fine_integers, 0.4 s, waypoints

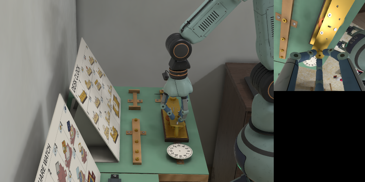R 280 55 896, -7 4 -100, -99 11 7, 19, tips 0 -17 146, 16 9 146, -15 9 146. Base. Camera 470 1387 1687, -3 -89 -46, -100 2 4
27964,5454,89635,20754,-23192,-1149,1927,0,-1679,14581,1613,919,14586,-1528,864,14571,0,0,0

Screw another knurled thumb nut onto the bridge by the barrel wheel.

27955,5461,88355,20772,-23182,-1142,481,0,-110,13756,-469,-219,13351,498,-336,13299,6,8,3
